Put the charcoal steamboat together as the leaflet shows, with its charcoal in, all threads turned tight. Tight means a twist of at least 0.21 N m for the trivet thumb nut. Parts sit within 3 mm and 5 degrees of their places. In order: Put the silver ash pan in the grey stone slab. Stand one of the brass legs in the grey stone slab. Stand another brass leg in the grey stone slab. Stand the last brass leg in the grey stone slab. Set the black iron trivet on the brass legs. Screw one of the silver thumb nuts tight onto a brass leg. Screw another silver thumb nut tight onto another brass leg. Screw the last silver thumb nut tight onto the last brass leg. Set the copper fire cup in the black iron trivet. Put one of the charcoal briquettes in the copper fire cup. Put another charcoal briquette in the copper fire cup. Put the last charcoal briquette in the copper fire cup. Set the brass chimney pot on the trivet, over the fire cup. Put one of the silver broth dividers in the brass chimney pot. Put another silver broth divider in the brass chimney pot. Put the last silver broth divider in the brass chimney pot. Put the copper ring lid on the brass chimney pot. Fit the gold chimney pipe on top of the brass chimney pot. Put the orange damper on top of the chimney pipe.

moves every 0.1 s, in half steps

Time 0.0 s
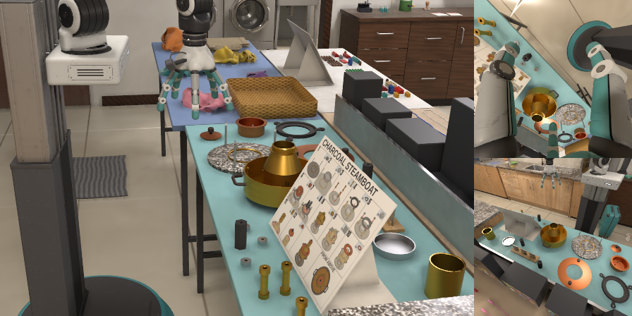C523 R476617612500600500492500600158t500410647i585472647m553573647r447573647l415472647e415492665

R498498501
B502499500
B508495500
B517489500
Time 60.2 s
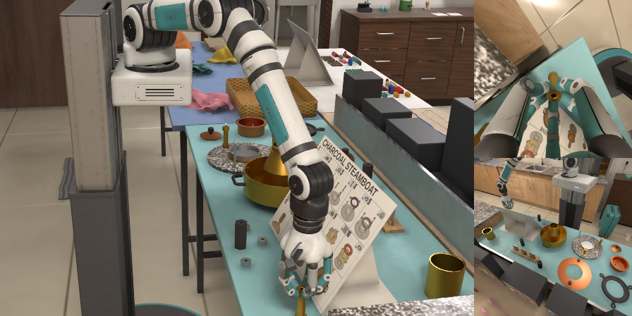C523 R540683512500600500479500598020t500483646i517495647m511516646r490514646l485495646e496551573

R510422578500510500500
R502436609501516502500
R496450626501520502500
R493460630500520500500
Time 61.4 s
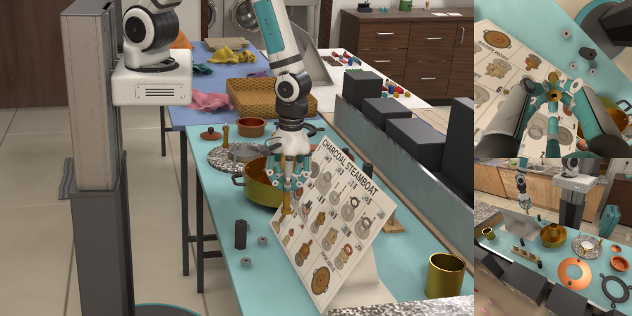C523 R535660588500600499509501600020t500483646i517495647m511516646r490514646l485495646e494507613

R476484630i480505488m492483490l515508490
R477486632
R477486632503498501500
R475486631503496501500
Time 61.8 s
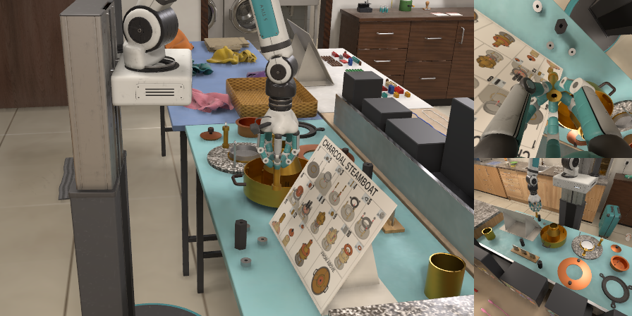C523 R531657613500600499510501599020t500483647i517494647m511516646r490515646l485495646e491500628

R474488629502492499500
R472490630502490499500
R472490630503488501500
R472490630503488501500
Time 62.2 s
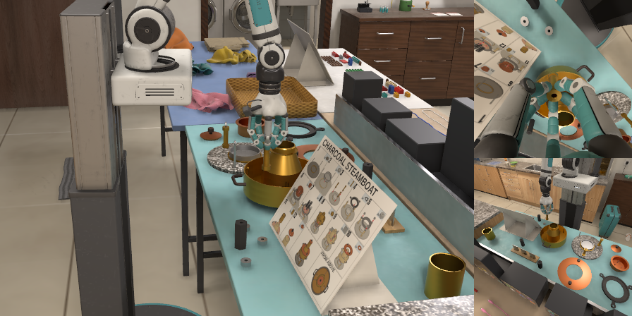C523 R524655644500600499503501600020t500483647i517494647m511516646r490515646l485495646e488497643

R470492630502486499500i480506488m492483490r508484491l515506491
R470492630502484499500
R470494630503486501500
R467494629503486501500
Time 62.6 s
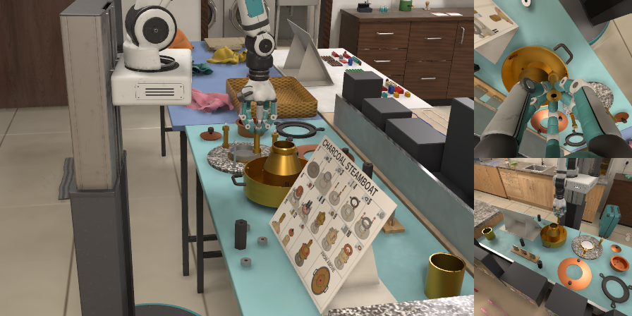C523 R518654672500600499494501600020t500483647i517494647m511516646r490514647l485495646e483496658

R465496628503488501500
R463498629504490500500
R460504628504492500500
R458508622503492501500
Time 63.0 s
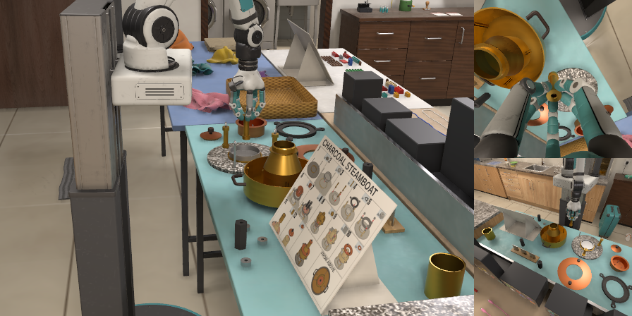C523 R510654699500600500486500599020t500483647i517494647m511516646r490514647l485495646e478498671

R462514604503490501500
R465522579503486501500
R477530544
R491530516502494499500
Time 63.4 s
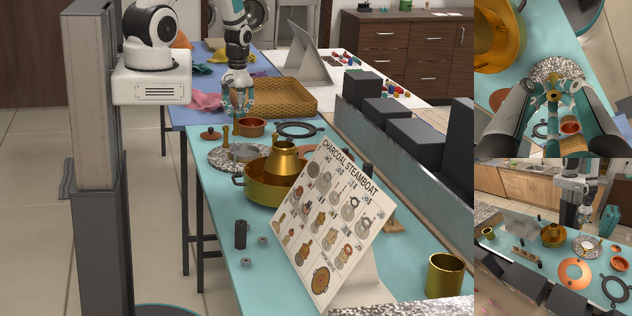C523 R502659716500600500479500598020t500483647i517494647m511516646r490514647l485495646e477503683

R499520503
R499506498
hold
hold
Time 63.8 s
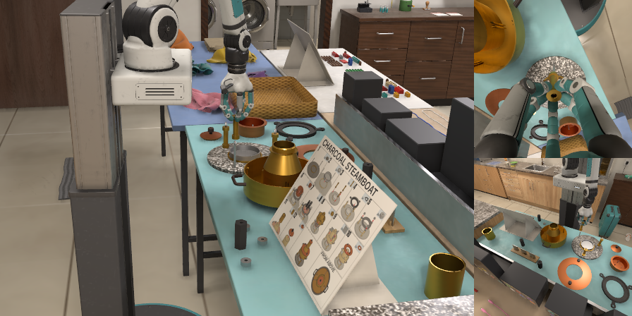C523 R502662717500600500478500597020t500483647i517494647m511516646r490514647l485495646e478505685

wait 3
R500498496t501513492i480507487m493482490
R500498494
hold
hold
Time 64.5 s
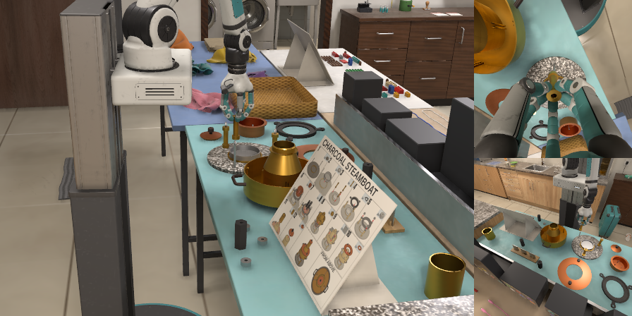C523 R503662716500600501478500597020t500483646i517495647m511516646r490514647l485495646e478505685

hold
R497500499501500502500
R497502499501500504500t501513493
R499504496
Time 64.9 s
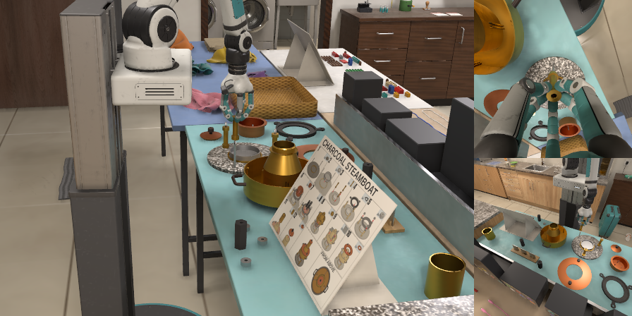C523 R502662716499600501478499597020t500483646i517495647m511516646r490514647l485495646e479505685

R499506496
R499506496
R497506499
R499506498
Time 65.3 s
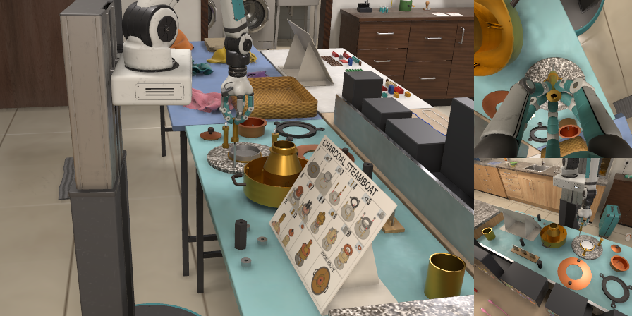C523 R502664716499600501478499597020t500483646i517495647m511516646r490514647l485495646e480506686

R499508498
R499506496
hold
hold
hold
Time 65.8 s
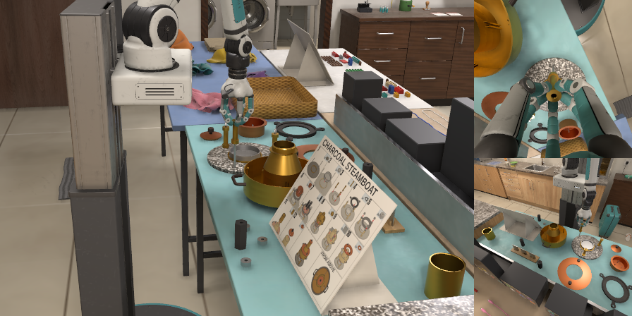C523 R502666716499600501478499597020t500483646i517495647m511516646r490514647l485495646e481507687

R499518498
R499542498t501513493i479506487l515507491
R497558499t501513493
R497562499t501513493
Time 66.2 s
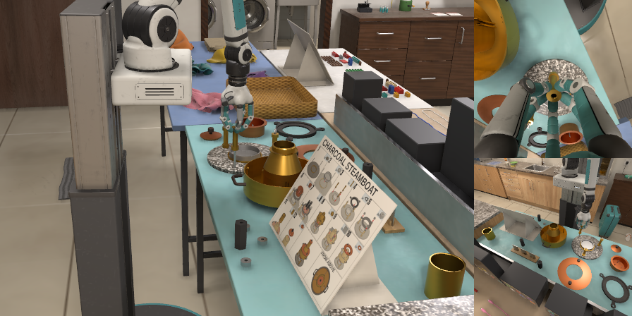C523 R502673716499600501478499597020t500483646i517494647m511515646r490514647l485495646e485513692

R499564496t501513493
R499560496t501513493
R499548496t501513493
R499534496t501513493r508484490
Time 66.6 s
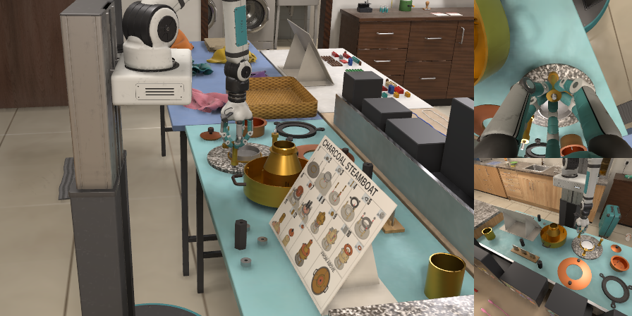C523 R502686716499600501478499597020t500483646i517494647m511515646r490514647l485495646e490524699

R499518496t501513493
Rt501513493
Rt501513493
Rt501513493
Rt501510495i484505491m494487493r506488493l511505493
Rt500503498i494502497m498495498r502496498l504502498
R499498496t500499500i501500500m501500500r500501500l499500500
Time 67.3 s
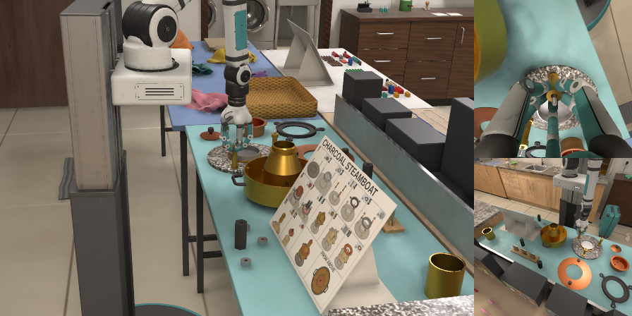C523 R502688716499600501478499597022t500482646i518494647m512516647r489515647l484495647e491526700

Rm501500500
Rt500499500m501500500r499500500l499500500
Ri500500499m500500499r499500500
R499494496t500497499i502499499m502502499r498502499l497499499
R499474496t500493500i506497499m504505499r496505499l492497500
R499452496t500491500i509497500m507508499r493508499l490497500
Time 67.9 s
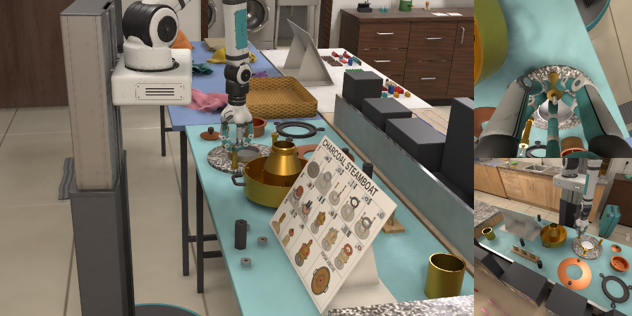C523 R502687716499600501478499598029t500479646i521493646m514519646r487518646l481494646e490524699

R497428499i507498500m504506500r495506500
R497416499t500496500m502503500
R500428500m499500500
R499452498m499499500
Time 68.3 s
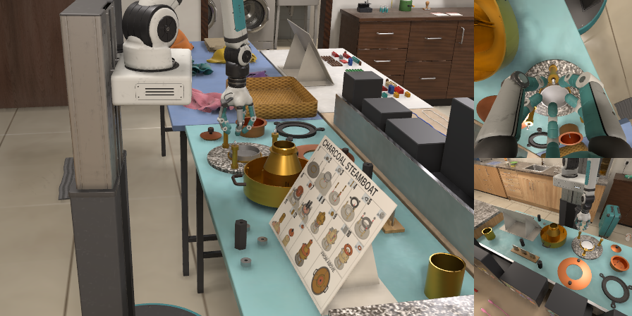C523 R502671716499600501478498597043t500472646i527491646m518524646r482523646l473491646e484512690

R499476498
Rm500499501r501500500
R499498498
hold
hold
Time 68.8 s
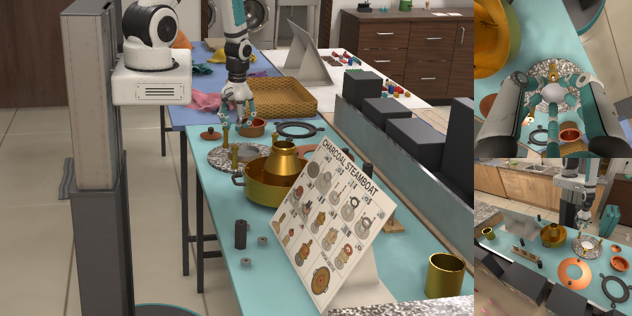C523 R502668716499600501478499597042t500471646i528491646m517523647r483524646l473491647e482509689

B499503500
B498509500
B497517500
B496524500
